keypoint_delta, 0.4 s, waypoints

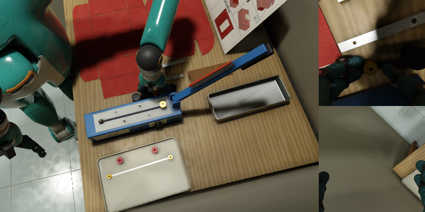R -360 544 50, -23 88 -42, 52 48 71, 126, tips 0 -75 146, 12 74 147, -12 74 147. L -53 812 352, 1 100 -1, 99 -1 -16, 31, tips 0 25 146, 12 -23 146, -12 -23 146. Base. Camera 829, -4 94 34, 100 5 0

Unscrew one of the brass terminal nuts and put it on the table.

R500500500 L500501500481500503519499497t500488497i500508498m500508498 B500500500
